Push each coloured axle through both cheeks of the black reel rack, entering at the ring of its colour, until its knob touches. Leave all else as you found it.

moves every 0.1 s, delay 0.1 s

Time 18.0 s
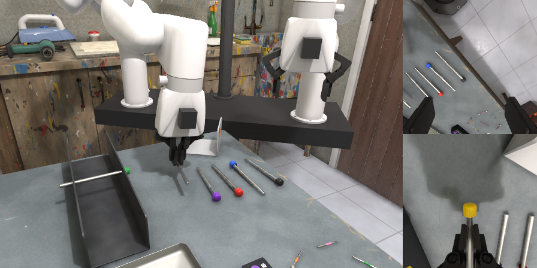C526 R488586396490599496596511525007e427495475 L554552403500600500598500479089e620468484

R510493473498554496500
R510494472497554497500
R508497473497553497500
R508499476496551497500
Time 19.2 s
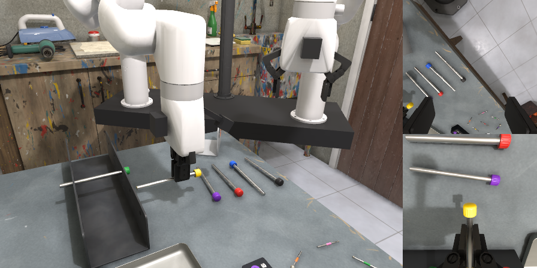C526 R491583376497600498544500410007e440504468 L554552403500600500598500479089e620468484

R495500497
R493500497
R494500497
R495500497
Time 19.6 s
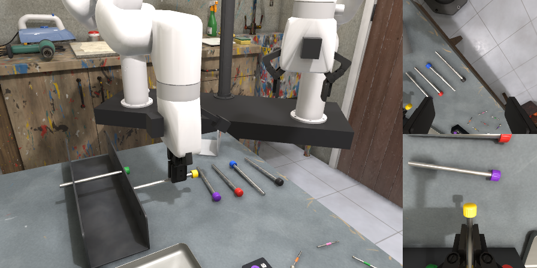C526 R489583375497600498544500410007e440504468 L554552403500600500598500479089e620468484

R496500497
R496500498500500500500
hold
R500500500
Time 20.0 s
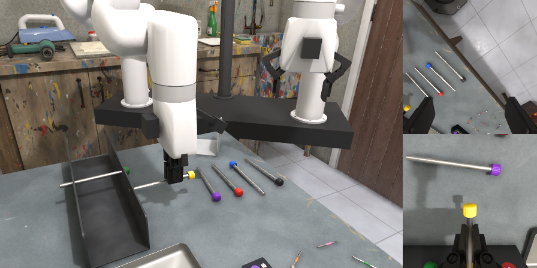C526 R488583374497600499544500410007e439505468 L554552403500600500598500479089e620468484

hold
hold
R494500497
R487500494
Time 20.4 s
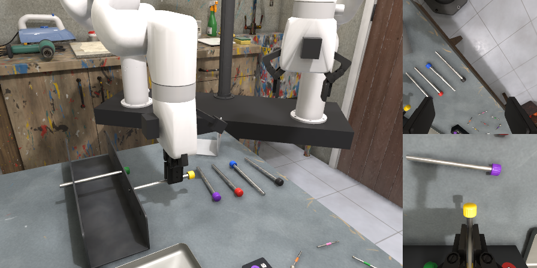C526 R488583374497600498544500410007e439505468 L554552403500600500598500479089e620468484

R480500490
R479499490
R480500490
R480500490
